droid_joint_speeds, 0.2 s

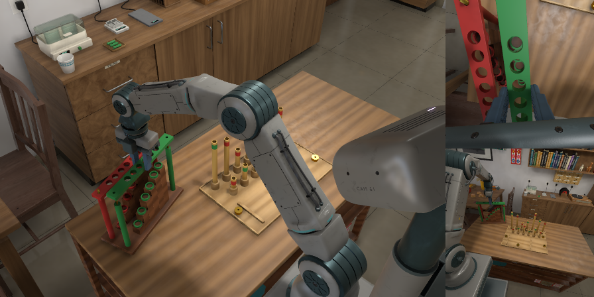R joints 2 36 11 80 -7 65 -95, 644 49 254, 0 0 -100, -97 -25 0, 31. Torso joints 597. Base. Camera -96 516 1119, 49 -53 -69, -74 -68 0

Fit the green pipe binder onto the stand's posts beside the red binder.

[0.01, 0.01, 0.01, 0.05, -0.01, -0.06, -0.04, 0.81, 0.000, 0.000, 0.000, 0.00]
